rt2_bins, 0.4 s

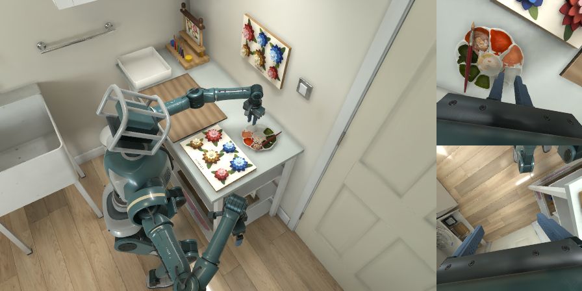R 331 -337 182, 0 1 -100, -1 100 1, 110. L 638 245 106, -1 0 -100, -49 87 0, 22. Base. Camera 110 -790 1335, 19 59 -78, 96 -29 2

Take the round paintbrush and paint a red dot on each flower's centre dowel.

0 128 128 128 128 128 128 0 128 128 128 128 128 128 204 136 94 108
